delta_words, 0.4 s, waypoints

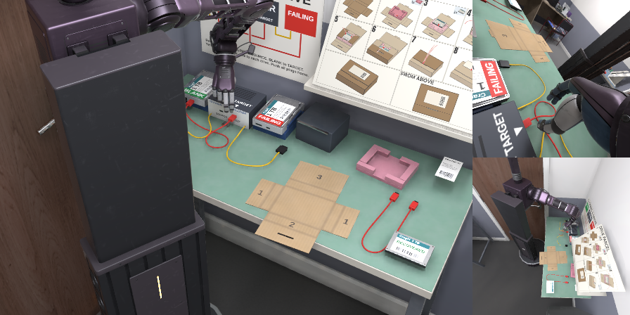R -36 1034 1413, 0 100 0, -3 0 -100, 39, tips 13 14 105, 20 65 105, 6 65 105, -8 34 56, -18 33 50. Base. Camera 1138, -1 66 75, 100 1 0

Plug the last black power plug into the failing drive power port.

R right 74 down 5 near 49 ccw 37 close 1t499500500i500500500m500500500l500500500 B500500500
